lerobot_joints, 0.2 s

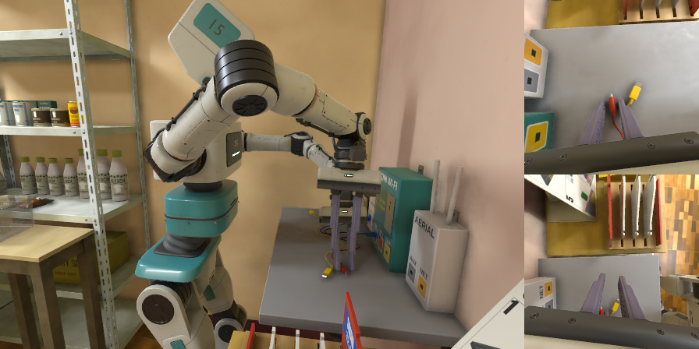R joints 127 38 -126 102 -69 86 -27, 447 -254 152, -4 -20 -98, -98 20 0, 28. L joints 90 6 -105 77 99 -55 -15, 485 -111 16, 4 -37 -93, -99 -11 0, 28. Torso joints 366. Base. Camera 332 -804 416, -12 97 -20, 99 12 1
{"right_j1.pos": 126.9, "right_j2.pos": 38.0, "right_j3.pos": -125.6, "right_j4.pos": 101.8, "right_j5.pos": -69.0, "right_j6.pos": 85.6, "right_j7.pos": -26.5, "right_grip.pos": 22, "left_j1.pos": 90.4, "left_j2.pos": 5.8, "left_j3.pos": -104.5, "left_j4.pos": 77.2, "left_j5.pos": 99.4, "left_j6.pos": -54.7, "left_j7.pos": -15.4, "left_grip.pos": 22, "t1.pos": 365.7, "forward.pos": 0.0, "left.pos": 0.0, "turn_left.pos": 0.0}

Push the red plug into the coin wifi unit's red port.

{"right_j1.pos": 126.9, "right_j2.pos": 38.0, "right_j3.pos": -125.6, "right_j4.pos": 101.7, "right_j5.pos": -69.0, "right_j6.pos": 85.6, "right_j7.pos": -26.6, "right_grip.pos": 22, "left_j1.pos": 90.1, "left_j2.pos": 5.9, "left_j3.pos": -104.6, "left_j4.pos": 77.2, "left_j5.pos": 99.3, "left_j6.pos": -54.5, "left_j7.pos": -15.6, "left_grip.pos": 0, "t1.pos": 365.6, "forward.pos": 0.1, "left.pos": 0.0, "turn_left.pos": 0.0}
